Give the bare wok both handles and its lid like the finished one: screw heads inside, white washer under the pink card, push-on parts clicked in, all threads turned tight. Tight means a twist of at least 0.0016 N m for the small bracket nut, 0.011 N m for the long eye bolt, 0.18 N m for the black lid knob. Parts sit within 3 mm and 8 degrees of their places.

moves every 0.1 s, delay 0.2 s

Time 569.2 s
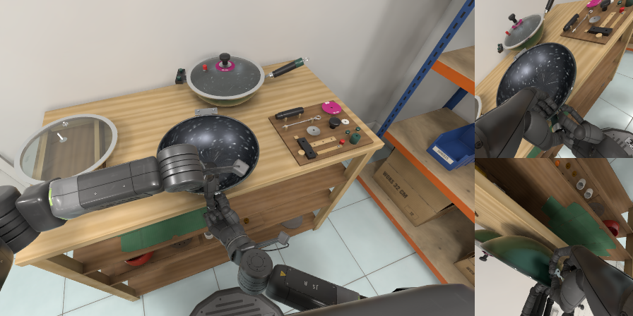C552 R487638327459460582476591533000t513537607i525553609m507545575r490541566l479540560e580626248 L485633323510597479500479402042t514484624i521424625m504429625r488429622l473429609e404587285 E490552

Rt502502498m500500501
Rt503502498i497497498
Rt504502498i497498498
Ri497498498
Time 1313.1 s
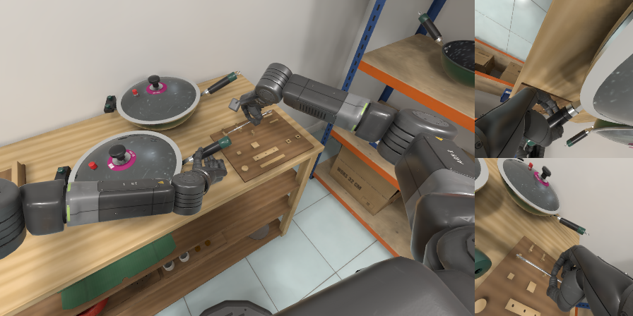C551 R512623388514599504454503589000t518537606i519552608m506544568r490541561l478541555e581575319 L475630357488502599454411496024t515473624i524434625m507435625r490457555l478458551e409572279 E478550

R509477479504508491500
R509477478505509491500
R509478479507509492500
R508482479507509493500
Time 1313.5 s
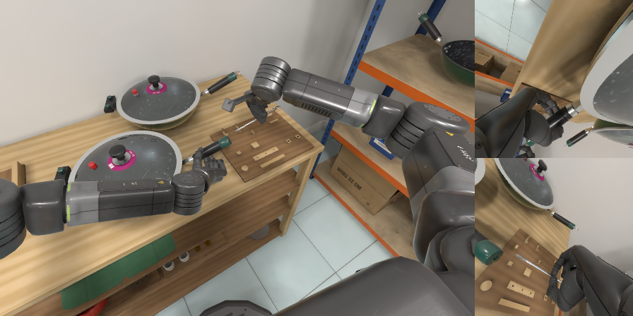C551 R517614379527596507464503593000t518537606i519552608m506544568r490541561l478541555e584572319 L475630357488502599454411496024t515473624i524434625m507435625r490457555l478458551e409572279 E478550

R502489481506508494500
R496496484505506496500
R491503489503504497500
R490507494
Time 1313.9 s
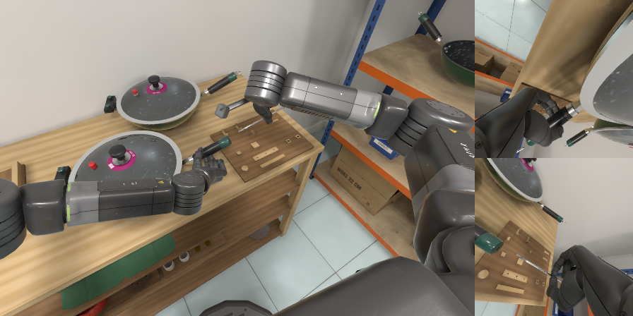C551 R520606372537592512476497597000t518537606i519552608m506544568r490541561l478541555e583571319 L475630357488502599454411496024t515473624i524434626m507435625r490457555l478458551e409572279 E478550

R492507497
R494504498
R497501498
hold
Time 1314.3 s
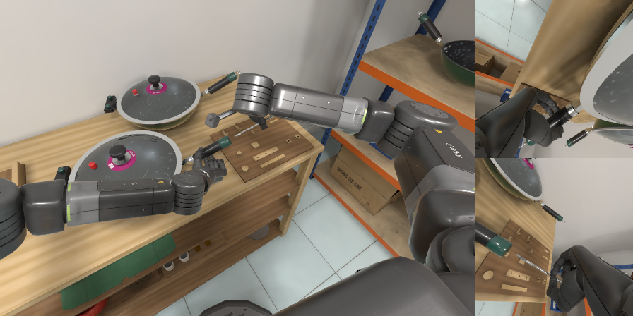C551 R517609369540591513479495598000t518537606i519552608m506544568r490541561l478541555e580573321 L475630358488502599454411497024t515473624i524434625m507435625r490457555l478458551e409572279 E478550

hold
hold
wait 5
R498500498e500497501
R496501498500500501500
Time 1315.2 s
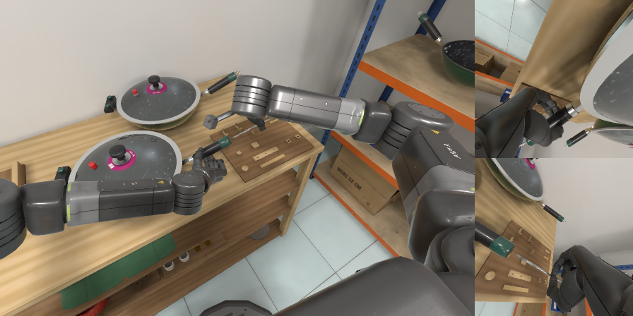C551 R516609369540591513479495598000t518537606i519552608m506544568r490541561l478541555e579573321 L475630357488502599454411496024t515473624i524434625m507435625r490457555l478458551e409572279 E478550

R494501498
R493502497
R492503497
R492503497
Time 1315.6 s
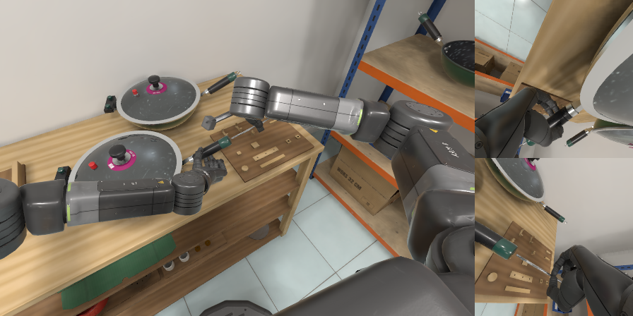C551 R515610369539591513479495598000t518537606i519552608m506544568r490541561l478541555e578573321 L475630357488502599454411496024t515473624i524434625m507435625r490457555l478458551e409572279 E478550

R492502497
R492502497
R492502497500499501500
R492502497
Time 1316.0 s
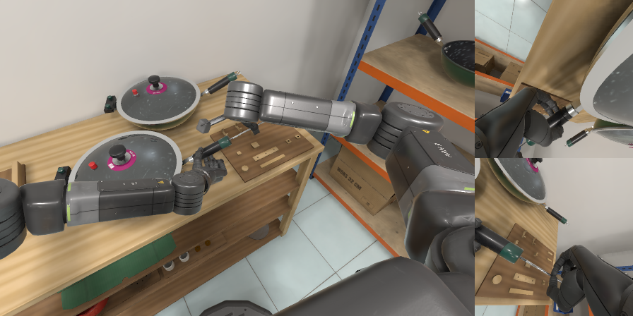C551 R512612368539591513479495598000t518537606i519552608m506544568r490541561l478541555e576574322 L475630357488502599454411496024t515473624i524434625m507435625r490457555l478458551e409572279 E478550

R492502497500500500500
R492503497
R494502497
R496501497
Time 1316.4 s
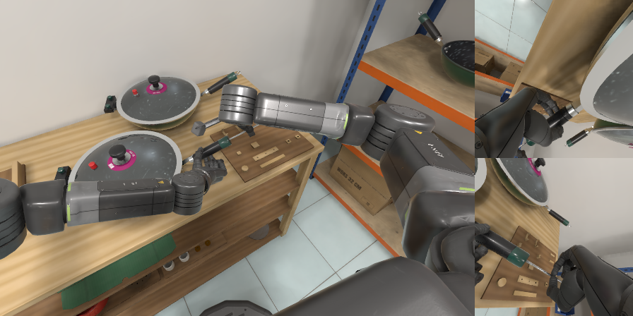C551 R509614367539591513479495598000t518537606i519552608m506544568r490541561l478541555e573575322 L475630357488502599454411496024t515473624i524434625m507435625r490457555l478458551e409572279 E478550

R497500498
hold
hold
hold
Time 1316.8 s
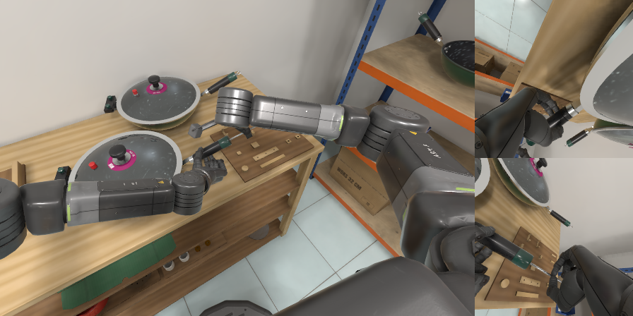C551 R507614367539591513479495598000t518537606i519552608m506544568r490541561l478541555e572576323 L475630357488502599454411496024t515473624i524434625m507435625r490457555l478458551e409572279 E478550

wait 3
R497499498
R495501498
R491503497
R488505496
R487505495
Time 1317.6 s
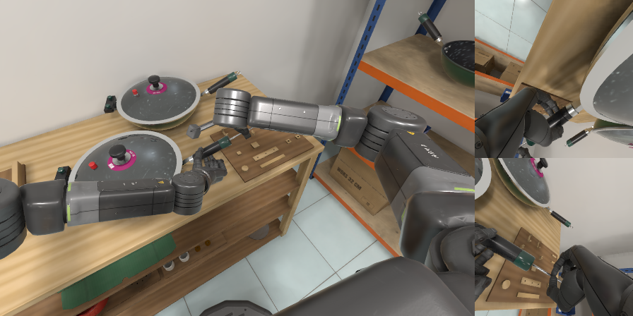C551 R506615367539591513479495598000t518537606i519552608m506544568r490541561l478541555e571576323 L475630357488502599454411496024t515473624i524434625m507435625r490457555l478458551e409572279 E478550

R488505496
R490503497
R492502497
hold
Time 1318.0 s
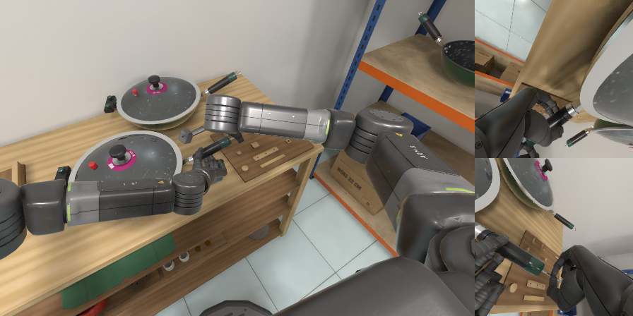C551 R501618366539591513479495598000t518537606i519552608m506544568r490541561l478541555e566578323 L475630357488502599454411496024t515473624i524434625m507435625r490457555l478458551e410572279 E478550

hold
hold
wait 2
Rt500501500i500499499
Rt500499500i500499500
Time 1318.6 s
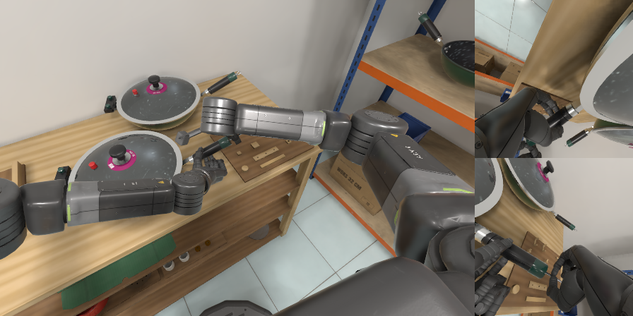C551 R500618365539591513479495598000t518537606i519552608m506544568r490541561l478541555e565579323 L475630357488502599454411496024t515473624i524434625m507435625r490457555l478458551e410572279 E478550

Ri500501500
Rt500498500i500502500
Rt500497500i500504500
Rt500493501i499509500m500500503r500500502l500500502
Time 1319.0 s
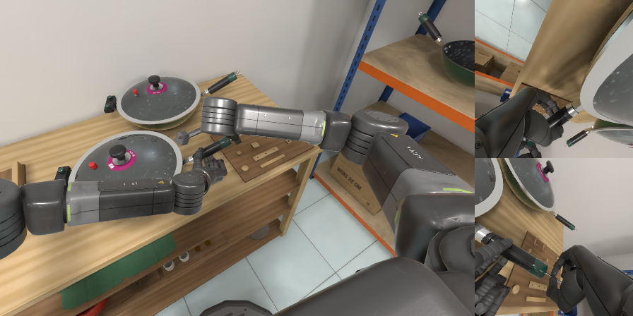C551 R500618365539591513479495598000t518536606i519552608m506544568r490541561l478541555e565579323 L475630357488502599454411496024t515473624i524434625m507435625r490457555l478458551e410572279 E478550

Rt500496500m500499505r500499503l501499503
Rt500499500i499505500r500499503
Rm500500503l500499502
Rr500500502
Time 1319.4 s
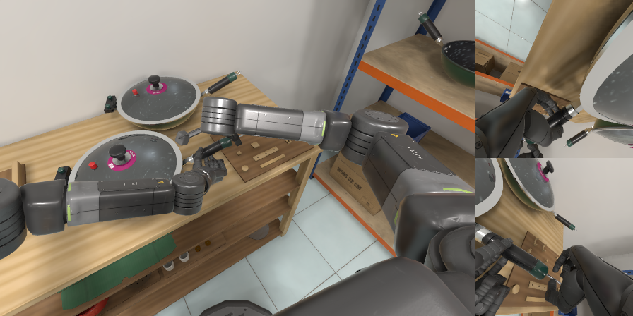C551 R500618365539591513479495598007t517531607i519561608m506543572r490540563l479540557e565579323 L475630357488502599454411497024t515473624i524434625m507435625r490457555l478458551e410572279 E478550

Rl500500501
Rm500500501
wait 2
R497494498
R496489498
R495479497
R496473497500502500500e495487506
